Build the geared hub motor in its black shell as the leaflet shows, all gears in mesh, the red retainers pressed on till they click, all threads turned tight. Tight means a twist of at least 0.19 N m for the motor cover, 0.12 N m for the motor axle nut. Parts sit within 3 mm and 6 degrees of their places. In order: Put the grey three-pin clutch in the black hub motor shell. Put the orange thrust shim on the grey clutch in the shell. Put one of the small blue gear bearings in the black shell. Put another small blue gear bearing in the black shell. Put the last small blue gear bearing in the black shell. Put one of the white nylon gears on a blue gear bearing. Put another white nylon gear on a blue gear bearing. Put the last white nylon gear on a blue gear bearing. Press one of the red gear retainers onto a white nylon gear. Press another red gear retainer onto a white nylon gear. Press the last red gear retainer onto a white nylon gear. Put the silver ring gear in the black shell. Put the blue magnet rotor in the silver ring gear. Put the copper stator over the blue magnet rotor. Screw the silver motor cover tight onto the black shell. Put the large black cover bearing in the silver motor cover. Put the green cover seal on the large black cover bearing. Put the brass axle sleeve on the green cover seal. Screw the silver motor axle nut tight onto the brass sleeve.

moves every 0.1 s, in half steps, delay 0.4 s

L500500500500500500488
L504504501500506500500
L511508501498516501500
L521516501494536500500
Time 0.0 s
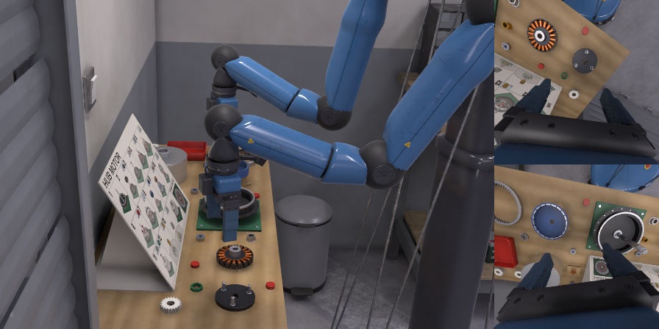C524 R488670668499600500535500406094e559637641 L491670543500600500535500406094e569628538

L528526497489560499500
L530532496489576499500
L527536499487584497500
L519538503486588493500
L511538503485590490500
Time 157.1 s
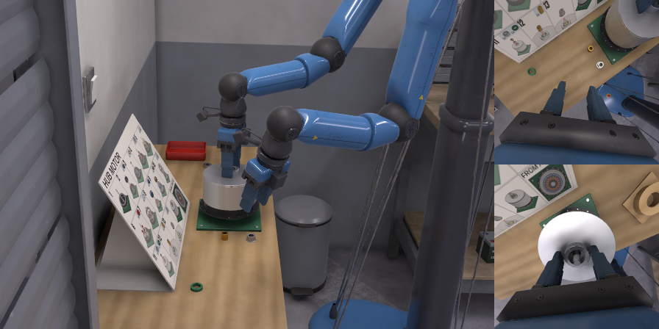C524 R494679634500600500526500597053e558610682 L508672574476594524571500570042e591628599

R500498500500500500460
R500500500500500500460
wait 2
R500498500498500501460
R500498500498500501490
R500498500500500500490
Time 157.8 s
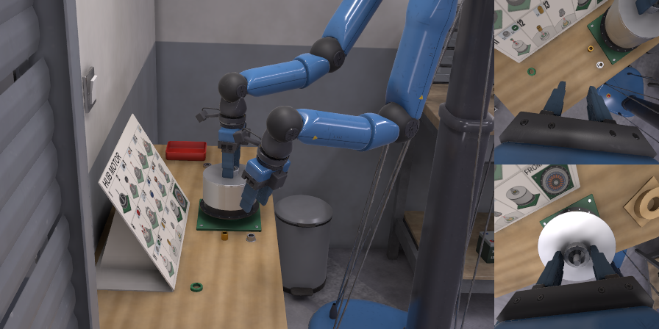C524 R494679634500600500524500597045e558610682 L508672574476594524571500570042e591628599

R499498498500518500490
R499498498500550500500
R499498498500578500500
R499498498500598500500
R499498498500606500500
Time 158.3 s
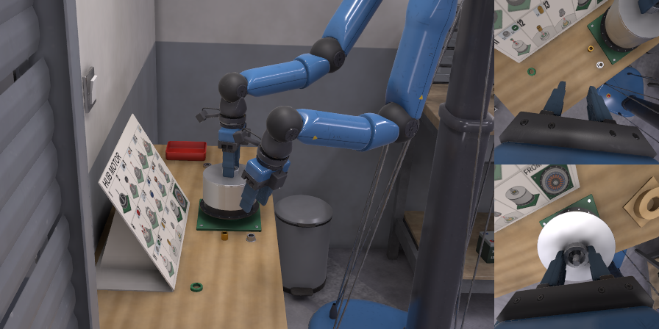C524 R494679635500600500524500597043e558610682 L508672574476594524571500570042e591628599

R499498498500608500500
R499498498500608500500
R500498500500608500500
R500498500500608500500
R500498500500608500500
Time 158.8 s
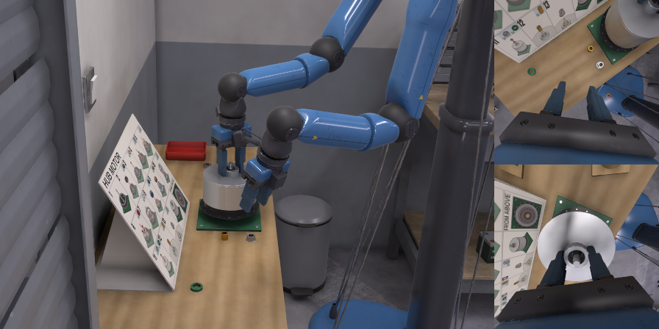C524 R494680634500600500590500544043e558610681 L508672574476594524571500570042e591628599

R500498500500608500500
R500498500501608502500
R500498500501608502500
R500498500501608502500
R500498500501610502500
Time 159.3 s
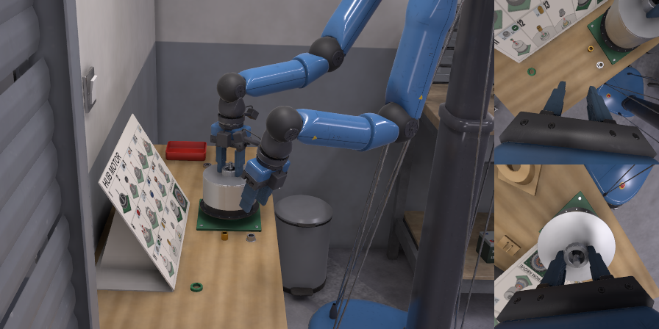C524 R494680634500600500582500443043e558610681 L508672574476594524571500570042e591628599

R501498502500608500500
R503498501500608500500
R502498499500608500500
R502498499500608500500
R502498499500608500500
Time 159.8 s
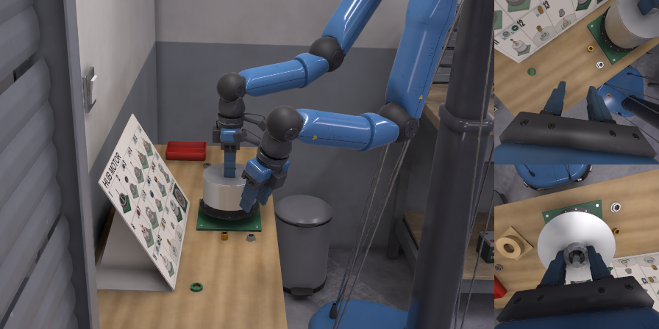C524 R494680635500600500490500401043e558610682 L508672574476594524571500570042e591628599

R502498499500608500500
R502498499500610500500
R502498499500610500500
R502498499500608500500
R501498497500598500500
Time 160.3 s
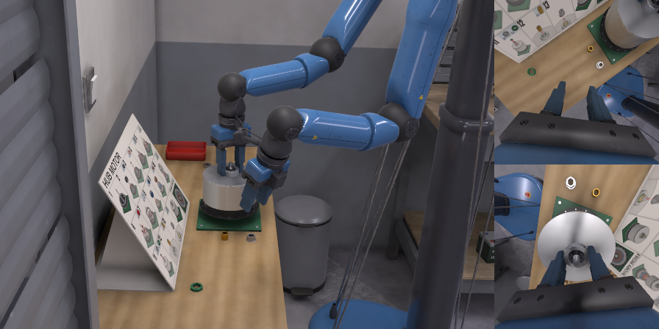C524 R494680635500600500409500459043e558610682 L508672574476594524571500570042e591628599

R501498497500582500500
R501498497500556500500
R501498497500524500500
hold
hold
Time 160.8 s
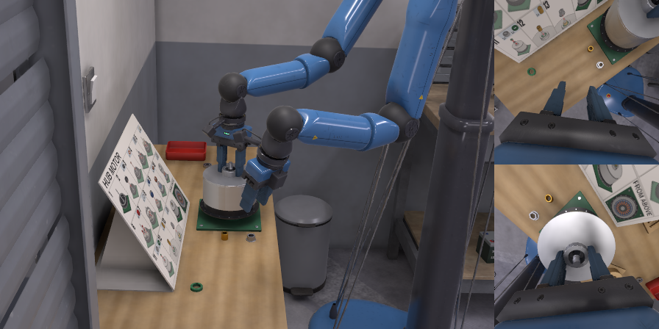C524 R494680635500600500413500549043e558611682 L508672574476594524571500570042e591628599

R501498497500500500510
hold
hold
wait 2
R501500502
R499500503500494500500
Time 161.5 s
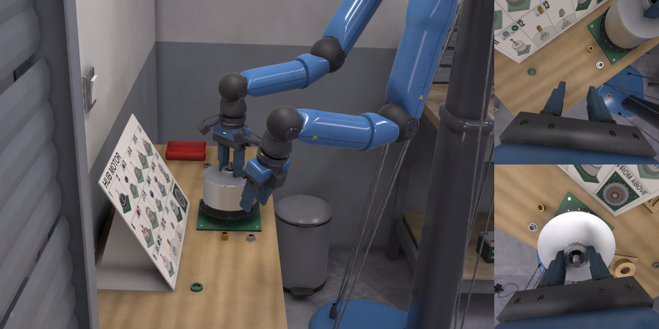C524 R494680635500600500428500570043e558611682 L508672574476594524571500570042e591628599

R499498503500466500500
R501498502500434500500
R500498500500412500500
R500498500502398499500
R500498500502394499500
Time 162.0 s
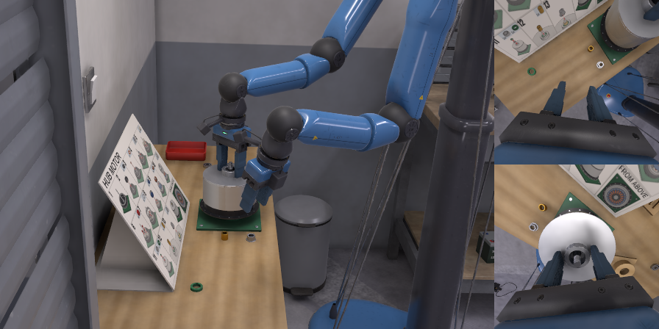C524 R494680635500600500425500566053e558611682 L508672574476594524571500570042e591628599

R500500500500392500500
R498500501500392500500
R498500501500392500500
R500500500499392498500
R502500499499392498500
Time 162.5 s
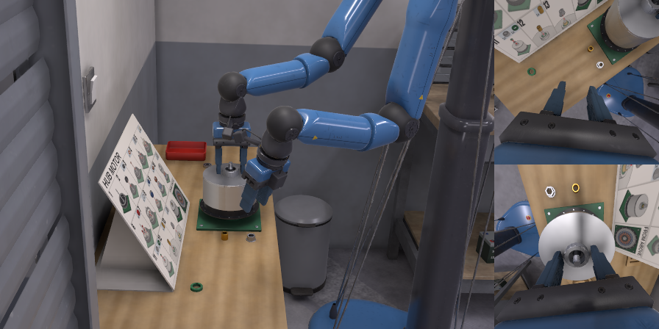C524 R494679635500600500400500491053e558610682 L508672574476594524571500570042e591628599

R499498498500392500500
R499500498500392500500
R502500499500392500500
R502500499500392500500
R502500499500392500500
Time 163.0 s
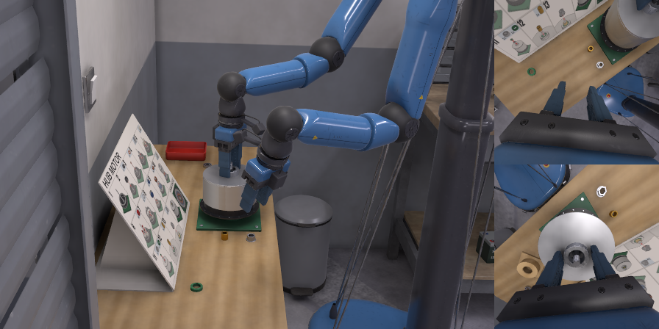C524 R494679635500600500468500405053e558610682 L508672574476594524571500570042e591628599

R500498500500392500500
R500498500500392500500
R502500499500392500500
R503500501500390500500
R503500501500390500500
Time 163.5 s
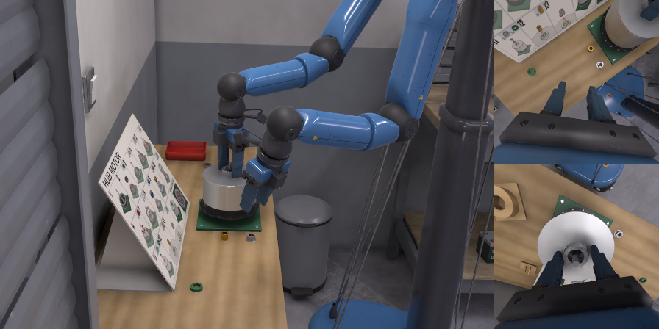C524 R494679634500600500565500424053e558610681 L508672574476594524571500570042e591628599

R501500502500392500500
R501500502500396500500
R501500502500414500500
R500502500500436500500
R502502499500464500500
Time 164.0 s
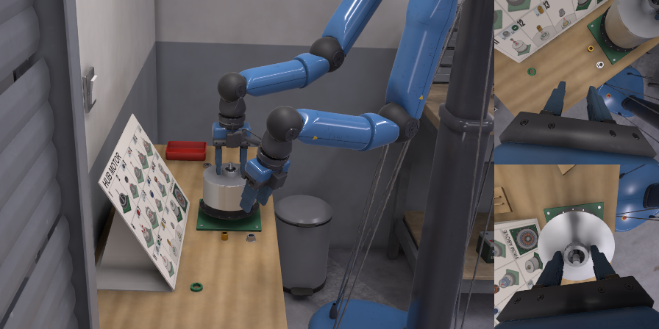C524 R494679634500600500598500519053e558610681 L508672574476594524571500570042e591628599

hold
hold
hold
R500498500500500500460
R500498500500500500460
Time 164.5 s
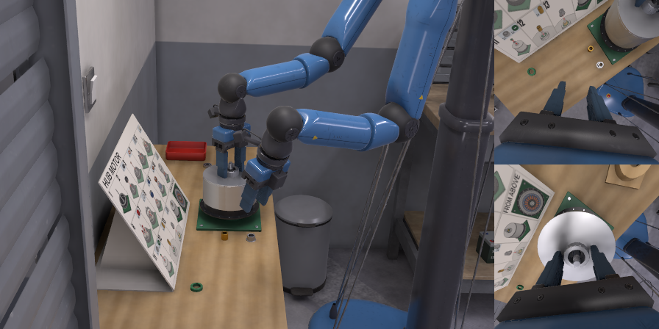C524 R494680634500600500569500572053e558610681 L508672574476594524571500570042e591628599

R500500500500500500460
hold
R500500500498500501460
R500500500498500501490
R500500500500518500490
R500500500500548500490
R498500501500576500500
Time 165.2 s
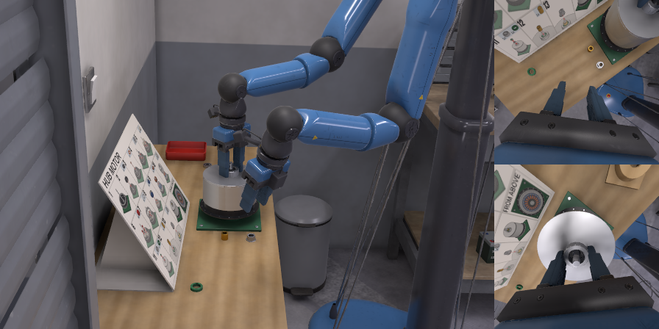C524 R494680634500600500569500572043e558610681 L508672574476594524571500570042e591628599

R498500501500596500500
R498500501500604500500
R498500501500606500500
R500500500500606500500
R501500502500606500500
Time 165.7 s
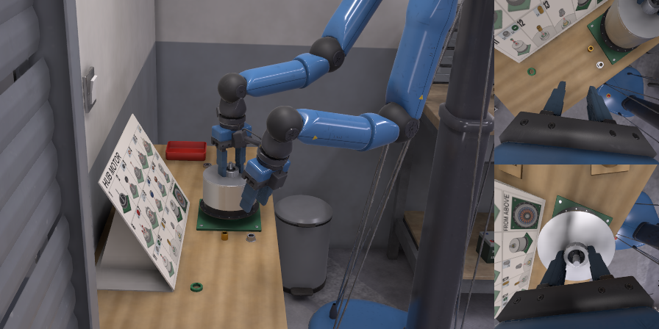C524 R494680634500600500585500552043e558610681 L508672574476594524571500570042e591628599

R501500502500606500500
R501500502500606500500
R501500502500606500500
R501500502500606500500
R503500501500606500500
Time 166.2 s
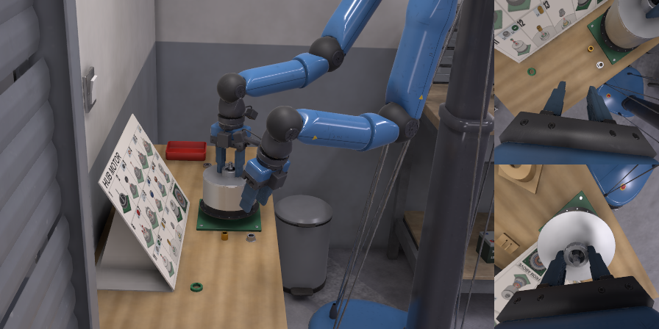C524 R494680634500600500589500455043e558610681 L508672574476594524571500570042e591628599

R503500501500606500500
R503500501500606500500
R503500501500606500500
R504500499500606500500
R503500498500606500500
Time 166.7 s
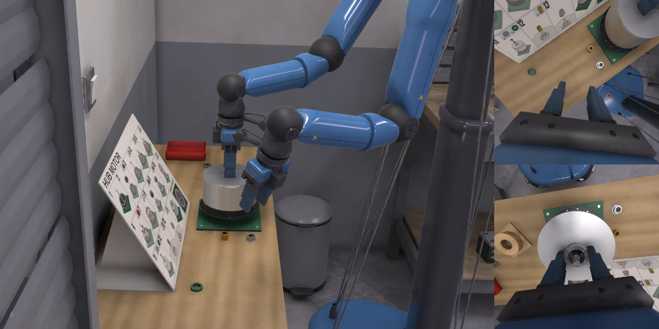C524 R493680635500600500496500400043e558610682 L508672574476594524571500570042e591628599

R503500498500606500500
R503500498500606500500
R503500498500606500500
R502500496500606500500
R502500496500596500500
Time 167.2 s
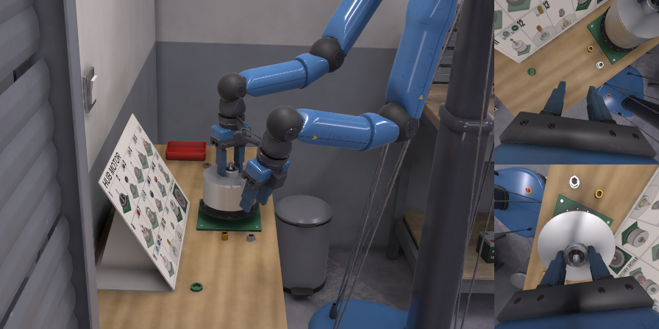C524 R494680635500600500412500453043e558610682 L508672574476594524571500570042e591628599

R501500497500580500500
R501500497500554500500
R501500497500524500500
hold
hold
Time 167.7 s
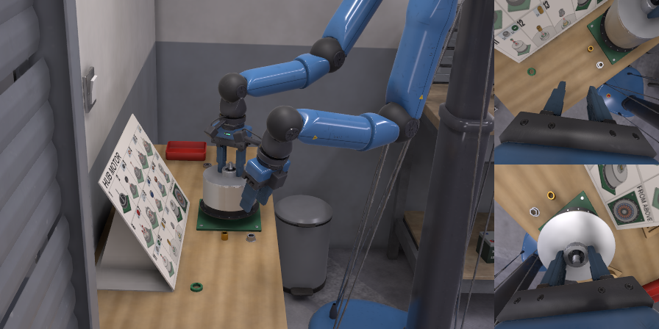C524 R494680635500600500413500550043e558611682 L508672574476594524571500570042e591628599

R501500497500498500510
hold
hold
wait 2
R499498498
R498498501500494500500
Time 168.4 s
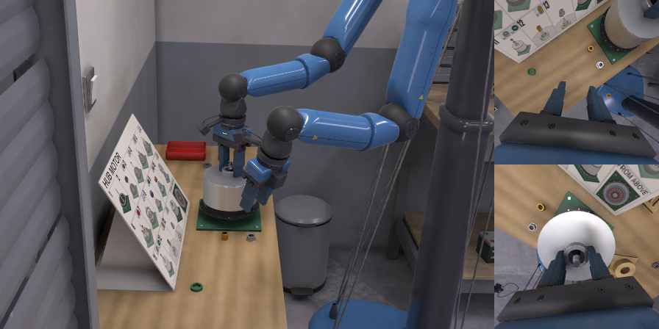C524 R494680635500600500428500570043e558611682 L508672574476594524571500570042e591628599

R498498501500468500500
R500496500500436500500
R500496500500412500500
R500500500500398500500
R498500501500392500500
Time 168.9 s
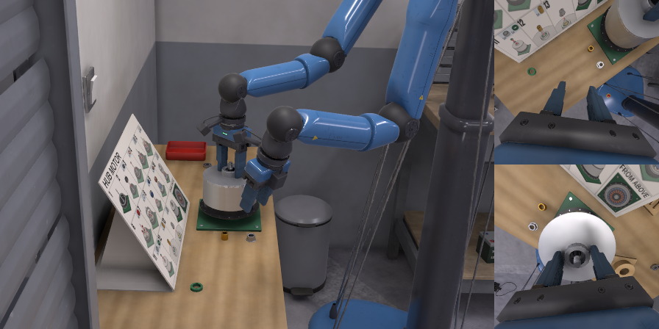C524 R494680635500600500427500568053e558610682 L508672574476594524571500570042e591628599

R498498501500390500500
R500498500500392500500
R500500500500392500500
R500500500500392500500
R499500498500392500500
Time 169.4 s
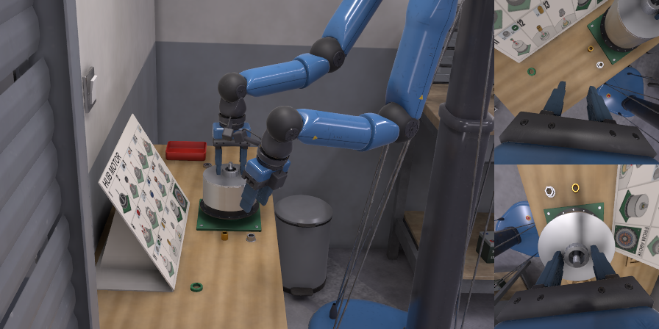C524 R494680635500600500402500480053e558610682 L508672574476594524571500570042e591628599

R499500498502392499500
R502500499502392499500
R502498499500392500500
R502498499500392500500
R500500500500392500500
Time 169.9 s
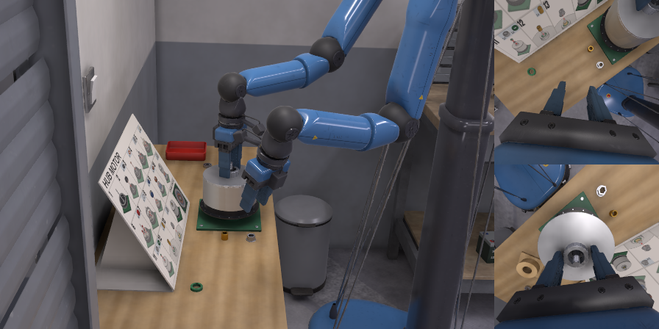C524 R494680635500600500468500405053e558610682 L508672574476594524571500570042e591628599

R500500500500392500500
R502500499500392500500
R502500499500392500500
R503500501500392500500
R501498502500392500500
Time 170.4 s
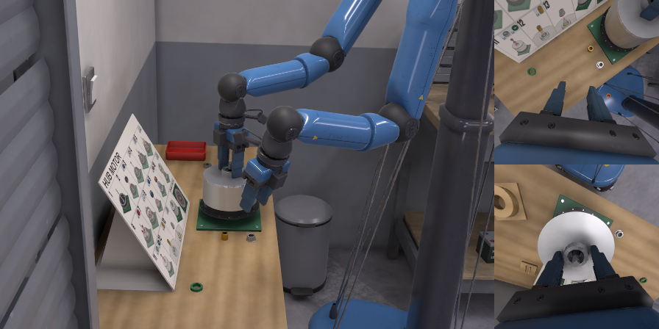C524 R494680634500600500557500418053e558610681 L508672574476594524571500570042e591628599

R501500502500392500500
R500500500500394500500
R502500499500412500500
R500500500500436500500
R501502502500464500500
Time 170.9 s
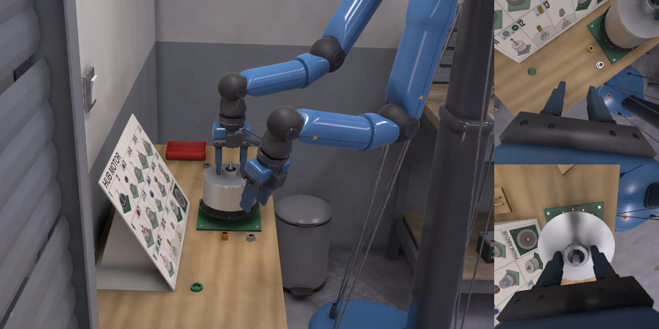C524 R494680634500600500598500519053e558610682 L508672574476594524571500570042e591628599

hold
hold
hold
R500500500500500500460
R500500500500500500460
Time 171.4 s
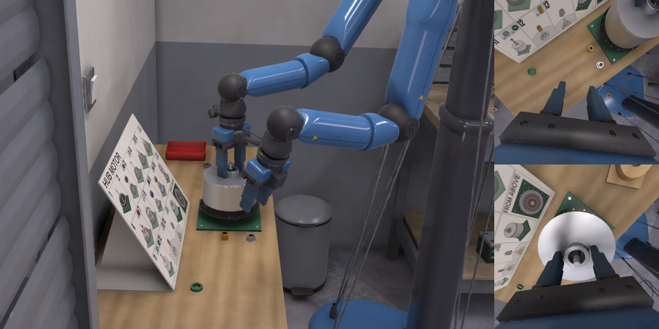C524 R494680634500600500569500572053e558610682 L508672574476594524571500570042e591628599

R500498500500500500460
hold
R500500500500500500460
R500500500500500500490
R500500500500518500490
R500500500500550500490
R499500498500578500500
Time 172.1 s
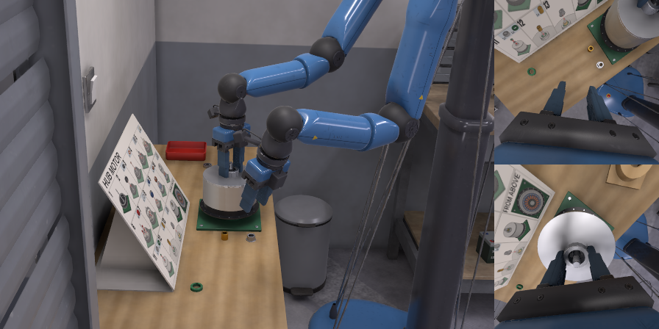C524 R494680634500600500569500572043e558610682 L508672574476594524571500570042e591628599

R499500498500596500500
R500500500500606500500
R500500500500608500500
R500500500500608500500
R500500500500608500500
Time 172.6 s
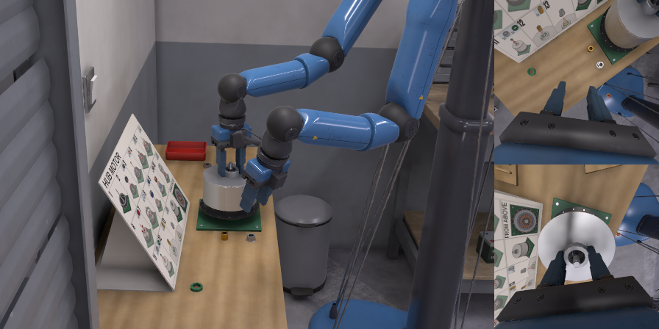C524 R494680634500600500590500543043e558610682 L508672574476594524571500570042e591628599

R500500500500608500500
R500500500500608500500
R500500500500608500500
R500500500500608500500
R500500500500608500500
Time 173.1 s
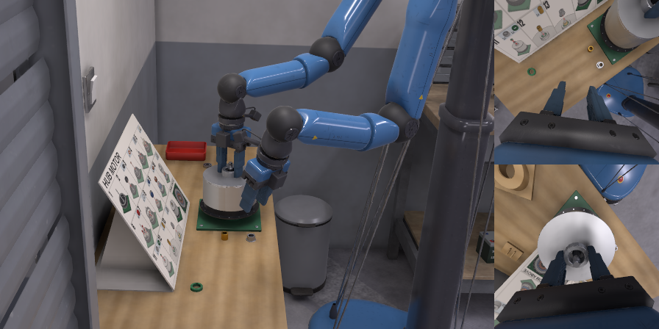C524 R494680634500600500576500436043e558610682 L508672574476594524571500570042e591628599

R502500499500608500500
R502500499500608500500
R502500499500608500500
R502500499500608500500
R502500499500606500500
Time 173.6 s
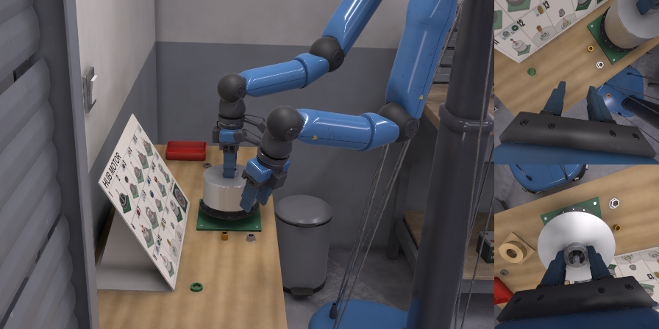C524 R494680635500600500481500402043e558610682 L508672574476594524571500570042e591628599

R502500499500608500500
R502500499500608500500
R502500499500596500500
R502500499500576500500
R502500499500554500500
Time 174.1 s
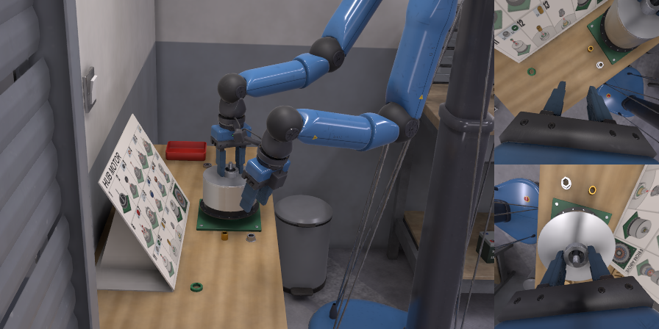C524 R494680635500600500409500458043e558610682 L508672574476594524571500570042e591628599

R502500499500540500500
R502498499500526500500
R503498501500512500500
hold
R503498501500502500500
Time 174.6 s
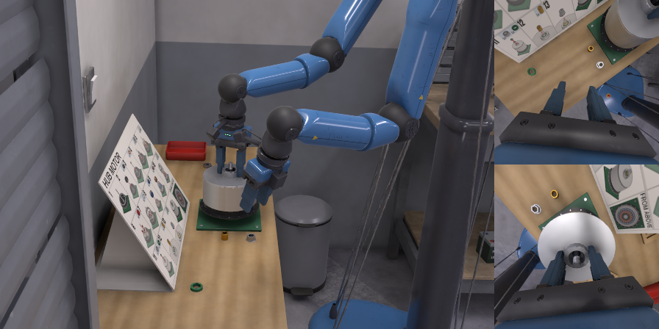C524 R494680635500600500406500535044e558610682 L508672574476594524571500570042e591628599

hold
R501498502500502500510
R501498502500502500508
hold
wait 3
R500492500 L499502498
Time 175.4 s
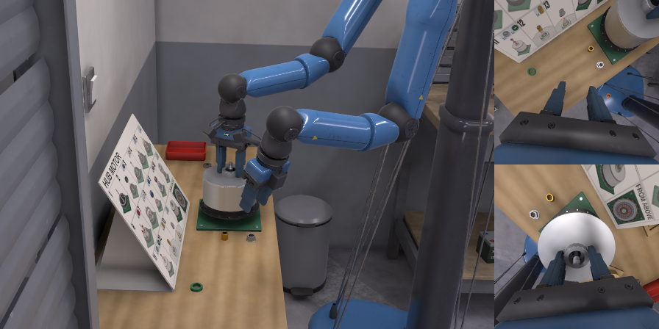C524 R494680635500600500411500546044e558610682 L508672574476594524571500570042e591628599

R500478500 L497504495500498500500
R499462506 L489510488500494500500
R495452518 L482516481499488498500
R489460544499506503500 L475522474497482499500
R481480574497516507500 L467528469497474499500
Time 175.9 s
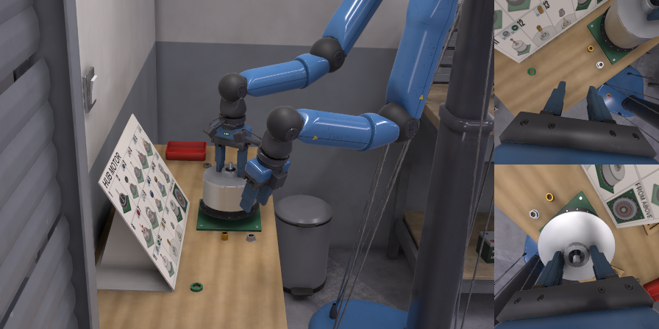C524 R494680635500600500411500546052e558610682 L508672574476594524571500570042e591628599

R475500597497524509500 L457532466498464501500
R472518611496532515500 L449534462498456501500
R472534614493538517500 L446540460497452502500
R477548611491542518500 L445542463498448504500
R478558605489544520500 L449544462500446507500
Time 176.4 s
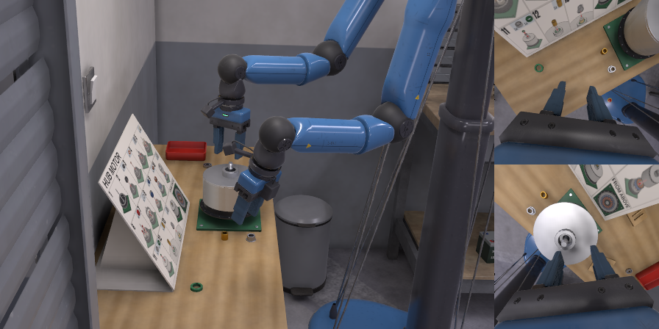C524 R492670642498600499413498549052e561615688 L503677569474594521563500578042e586627597

R477564604488544521500 L454546461501450509500
R473564601486544519500 L460548467501456509500
R470562601485542517500 L465544471500464507500
R468558602485536517500 L469538476500472507500
R468554598486530515500 L475532481499478506500
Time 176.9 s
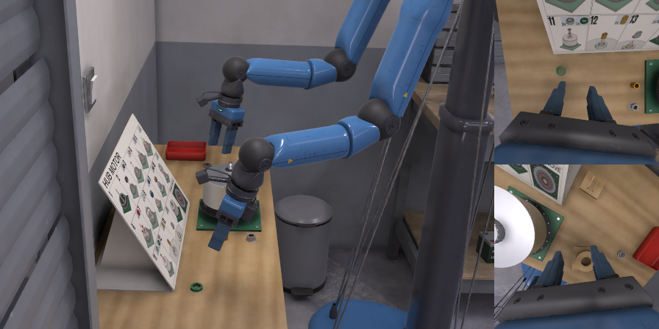C524 R485680675480598495439492579052e572623704 L487689558465594505518502598042e577624593

R471548585488524511500 L483526485501484504500
R479540568493516507500 L490520490501490504500
R485528545496508505500 L494514492
R491518523499504503500 L498512497500498500500
R497512509 L499506498
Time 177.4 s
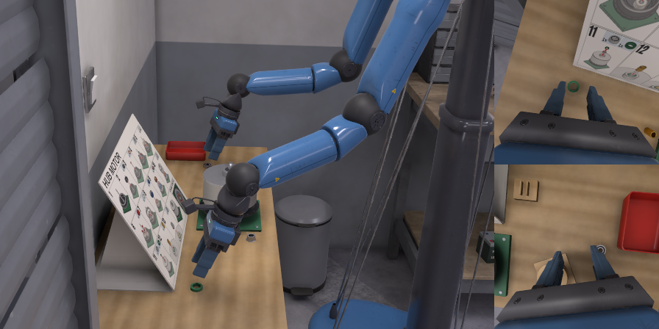C524 R476697703463592492473498596052e576625713 L478701550460591494486501599042e568620588

R499506503 L500504500
hold
R500500500
hold
hold
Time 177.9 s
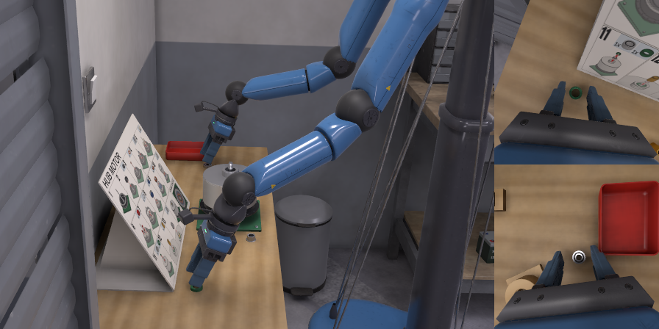C524 R473705714459591492481500598052e572624716 L476705548458591492481500598042e564617586

R500500500500500500490
hold
hold
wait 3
R502500499
R502506499
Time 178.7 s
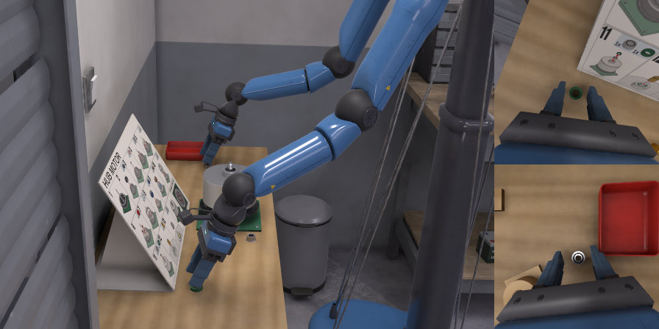C524 R473705715458591492481500598045e572624716 L476705548459591492481500598042e564617586

R501512502
R499516503
R500518500
R500514500
R500510500
hold
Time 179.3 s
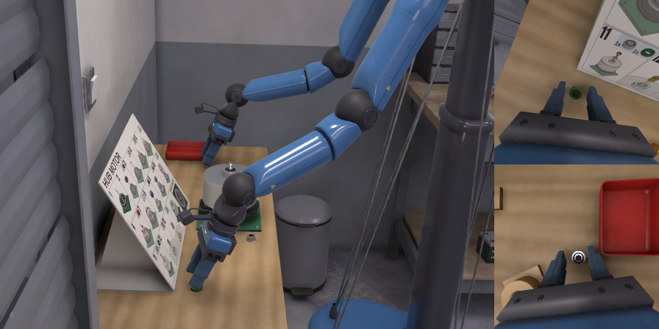C524 R473706715459591492481500598042e572624716 L476705548459591492481500598042e564617586

hold
hold
R500500500500500500460
R500500500500500500460
R500498500500500500460
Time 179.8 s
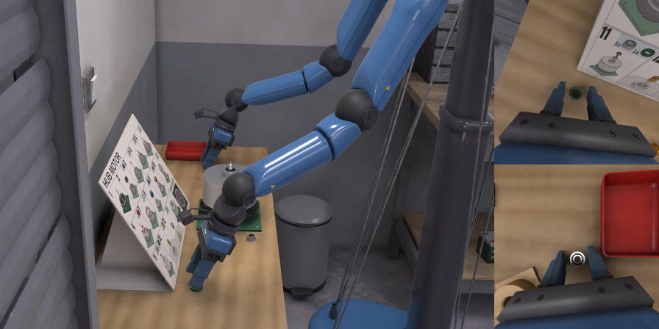C524 R473710715459591492481500598042e570623716 L476705548459591492481500598042e564617586

hold
R500500500500500500471
hold
R502492499
R502480499
R505462489500496500500
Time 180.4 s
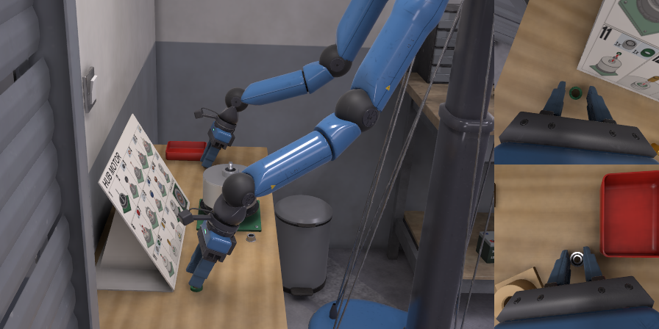C524 R473710715459591492481500598027e570623716 L476705548459591492481500598042e564617586

R511446470500492500500
R521438446502488499500
R528438420501480497500
R533442404501474497500 L502500499
R533446397501470497500
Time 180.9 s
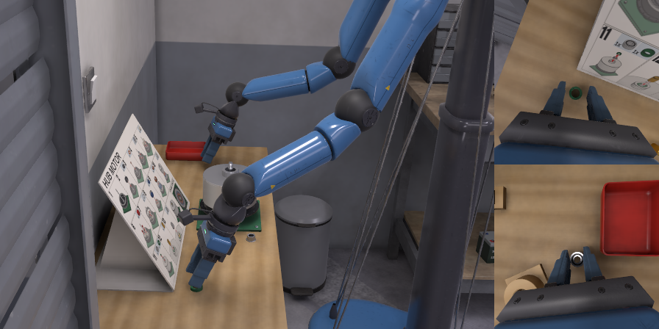C524 R473705714459591492480500598027e573624716 L476705548459591492481500598042e564617586

R534448394501468497500
R531446394499466498500
R527444394499464498500
R521442393497464499500
R517444391497468499500
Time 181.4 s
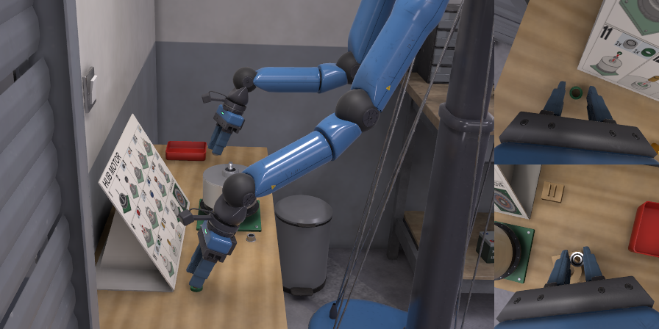C524 R482687689463591484458499591027e582627712 L476705548458591492481500598042e564617586

R514448390498470501500
R517458391498474501500
R519470394497478502500
R518482407497486502500
R516494428497494499500
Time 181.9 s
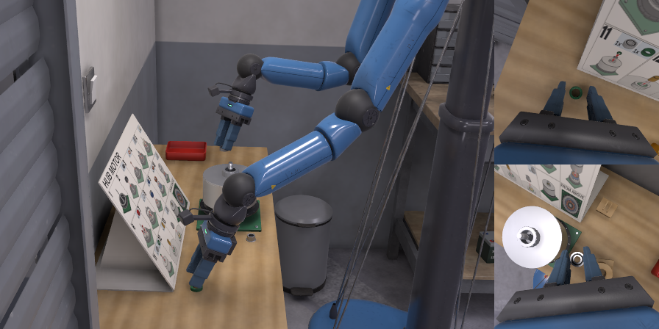C524 R488673662469591474434500575027e580626706 L476705548459591492481500598042e564617586

R511502453
R505508479
R503508493
R500506500
hold
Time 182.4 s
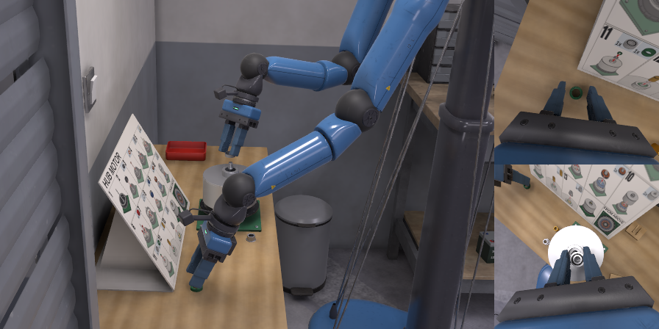C524 R492667635473591467423500563027e575623697 L476705548459591492481500598042e564617586

hold
hold
R500502500 L499504503
R498506501 L499512503
R498510501 L498518501
R500510500 L498518501
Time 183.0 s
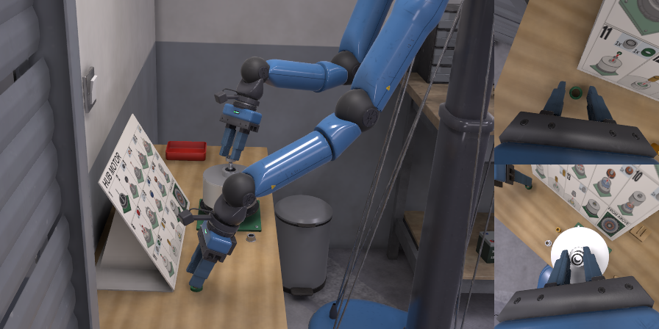C524 R493668633473591467423500563027e575623696 L476705548459591492481500598042e564617586

R500510500 L501514502
R500512500 L501510502
R500516500 L500504500
R500518500501500502500
R500516500
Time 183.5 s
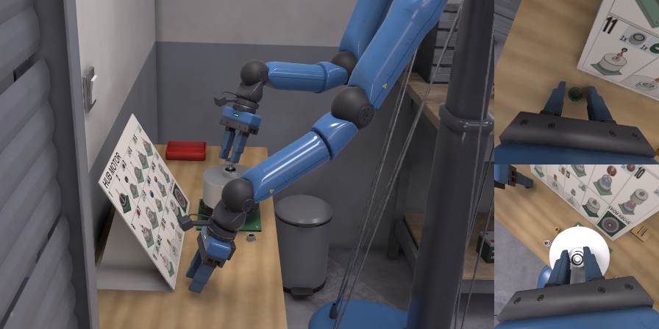C524 R492670633473591467423500563027e575623696 L476709549459591492481500598042e562616585

R500512500
R500508500
R500504500
R500502500
hold
